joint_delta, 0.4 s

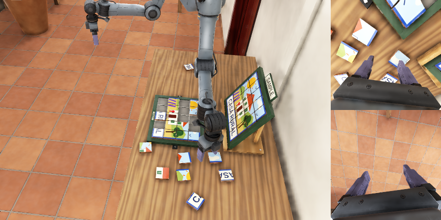R joints 19 1 6 81 -4 -101 -3, 540 -293 942, 0 0 -100, 0 100 0, 94. L joints 1 11 72 86 22 -97 13, 139 687 899, 0 0 -100, -96 -29 0, 67. Torso joints 582. Base. Camera 519 1326 1873, -19 -68 -71, -97 24 3

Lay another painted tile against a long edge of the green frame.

R500500500500500500500500 L513616611340353546298500 B500500500
